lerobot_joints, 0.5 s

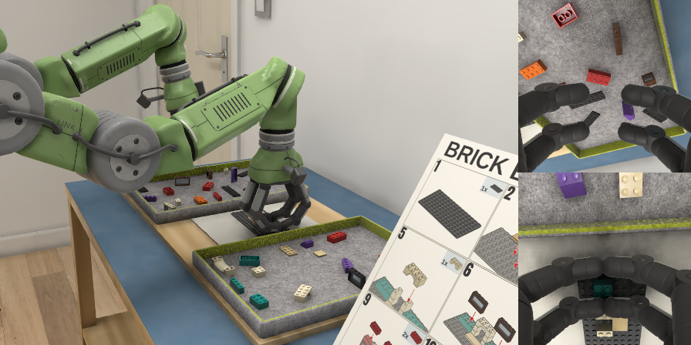R joints -17 16 34 57 50 -133 -113, 561 -48 23, 2 2 -100, -100 0 -2, 0, tips 18 -7 130, 18 6 130, -18 6 127, -18 -7 127. L joints 8 -24 87 50 51 -125 -78, 521 230 102, 22 -10 -97, 43 90 0, 24, tips 18 20 131, 18 -20 131, -18 -20 131, -18 20 131. Torso joints 679. Base. Camera 113 -865 425, 43 85 -31, 89 -45 1
{"right_j1.pos": -16.8, "right_j2.pos": 15.9, "right_j3.pos": 33.8, "right_j4.pos": 56.7, "right_j5.pos": 50.1, "right_j6.pos": -133.4, "right_j7.pos": -113.4, "right_grip.pos": 0, "right_thumb_x.pos": 18.4, "right_thumb_y.pos": -7.2, "right_thumb_z.pos": 130.4, "right_index_x.pos": 18.4, "right_index_y.pos": 5.8, "right_index_z.pos": 130.4, "right_middle_x.pos": -18.4, "right_middle_y.pos": 5.7, "right_middle_z.pos": 127.0, "right_ring_x.pos": -18.4, "right_ring_y.pos": -7.0, "right_ring_z.pos": 127.0, "left_j1.pos": 8.4, "left_j2.pos": -24.4, "left_j3.pos": 86.5, "left_j4.pos": 49.8, "left_j5.pos": 51.4, "left_j6.pos": -124.8, "left_j7.pos": -77.8, "left_grip.pos": 19, "left_thumb_x.pos": 18.3, "left_thumb_y.pos": 20.0, "left_thumb_z.pos": 130.8, "left_index_x.pos": 18.4, "left_index_y.pos": -19.7, "left_index_z.pos": 130.8, "left_middle_x.pos": -18.4, "left_middle_y.pos": -20.3, "left_middle_z.pos": 131.0, "left_ring_x.pos": -18.4, "left_ring_y.pos": 19.7, "left_ring_z.pos": 130.7, "t1.pos": 678.8, "forward.pos": 0.0, "left.pos": 0.0, "turn_left.pos": 0.0}

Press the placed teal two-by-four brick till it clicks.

{"right_j1.pos": -17.2, "right_j2.pos": 15.4, "right_j3.pos": 39.3, "right_j4.pos": 54.5, "right_j5.pos": 54.6, "right_j6.pos": -140.8, "right_j7.pos": -108.0, "right_grip.pos": 18, "right_thumb_x.pos": 18.4, "right_thumb_y.pos": -19.7, "right_thumb_z.pos": 131.6, "right_index_x.pos": 18.4, "right_index_y.pos": 19.7, "right_index_z.pos": 131.1, "right_middle_x.pos": -18.4, "right_middle_y.pos": 20.3, "right_middle_z.pos": 131.2, "right_ring_x.pos": -18.4, "right_ring_y.pos": -20.3, "right_ring_z.pos": 131.1, "left_j1.pos": 8.4, "left_j2.pos": -24.9, "left_j3.pos": 87.0, "left_j4.pos": 50.1, "left_j5.pos": 51.6, "left_j6.pos": -125.1, "left_j7.pos": -77.6, "left_grip.pos": 19, "left_thumb_x.pos": 18.3, "left_thumb_y.pos": 20.5, "left_thumb_z.pos": 130.8, "left_index_x.pos": 18.4, "left_index_y.pos": -19.7, "left_index_z.pos": 130.7, "left_middle_x.pos": -18.4, "left_middle_y.pos": -20.4, "left_middle_z.pos": 130.9, "left_ring_x.pos": -18.4, "left_ring_y.pos": 19.6, "left_ring_z.pos": 130.6, "t1.pos": 678.1, "forward.pos": 0.2, "left.pos": 0.0, "turn_left.pos": 0.0}
